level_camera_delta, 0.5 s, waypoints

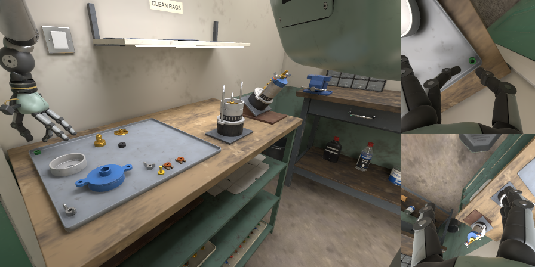R 392 -20 608, 0 100 0, -100 0 -1, 126, tips 0 -75 145, 23 74 147, 0 74 147, -23 74 147. L -523 278 585, -6 100 -2, -100 -6 -5, 28, tips 0 24 145, 23 -103 129, 0 -22 147, -23 -102 129. Base. Camera 343, 1 40 92, 100 -2 0

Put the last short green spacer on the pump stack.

R501500500500500500500 L495516500500500501501t500500500i500501500m500499500r500500500
